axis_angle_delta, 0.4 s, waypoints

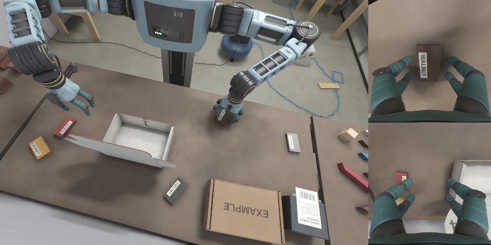R 510 -247 956, 0 0 -100, 2 100 0, 63, tips 19 -40 131, 19 40 131, -19 40 131, -19 -40 131. L 343 315 828, -1 0 -100, 36 93 -1, 67, tips 19 42 131, 19 -41 131, -19 -42 131, -19 42 131. Base. Camera 758 163 1489, -45 -4 -89, -19 98 6

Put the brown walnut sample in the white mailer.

right position: 0.0 0.0 0.0; gripper: 6.4; thumb: 0.0 0.0 0.0; index: 0.0 0.0 0.0; middle: 0.0 0.0 0.0; ring: 0.0 0.0 0.0
left position: 0.0 0.1 -1.2; rotation: -0.23 -0.97 0.03 0.2; gripper: 6.8; thumb: 0.0 0.0 0.0; index: 0.0 0.0 0.0; middle: 0.0 0.0 0.0; ring: 0.0 0.0 0.0
base: 0.0 0.0 0.0
